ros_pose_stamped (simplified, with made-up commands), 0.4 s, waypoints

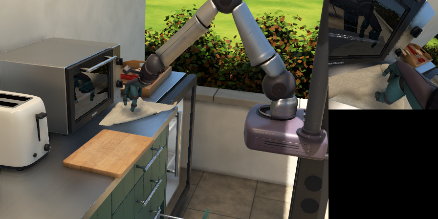R 635 -19 954, 16 10 -98, 73 -68 5, 32, tips 15 14 125, 15 79 126, 7 44 74, -10 40 66, -22 39 60. Camera 30 1467 1535, 27 -90 -35, -95 -30 3
pose: {position: {x: 0.6354, y: -0.0195, z: 0.9536}, orientation: {x: -0.912, y: -0.400, z: -0.093, w: 0.013}}
gripper: {position: 0.0324}
thumb: {thumb_x: 0.0148, thumb_y: 0.0139, thumb_z: 0.1247}
index: {index_x: 0.0148, index_y: 0.0791, index_z: 0.1255}
middle: {middle_x: 0.0066, middle_y: 0.0435, middle_z: 0.0743}
ring: {ring_x: -0.0098, ring_y: 0.0403, ring_z: 0.0661}
little: {little_x: -0.0217, little_y: 0.0395, little_z: 0.0597}

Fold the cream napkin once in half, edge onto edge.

pose: {position: {x: 0.6341, y: -0.0232, z: 0.9520}, orientation: {x: -0.828, y: -0.558, z: -0.053, w: 0.020}}
gripper: {position: 0.0295}
thumb: {thumb_x: 0.0148, thumb_y: 0.0157, thumb_z: 0.1247}
index: {index_x: 0.0148, index_y: 0.0774, index_z: 0.1255}
middle: {middle_x: 0.0056, middle_y: 0.0435, middle_z: 0.0742}
ring: {ring_x: -0.0098, ring_y: 0.0403, ring_z: 0.0670}
little: {little_x: -0.0207, little_y: 0.0395, little_z: 0.0597}
